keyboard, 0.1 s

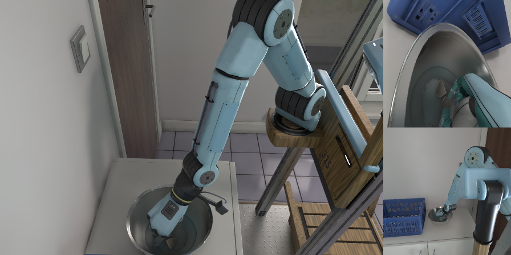R -71 801 476, -19 97 19, -61 3 -79, 7, tips 17 30 106, 18 60 108, 6 44 67, -10 41 60, -22 40 54. Camera 1604, 0 65 76, 100 -1 0

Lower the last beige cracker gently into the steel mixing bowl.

> f2 x2
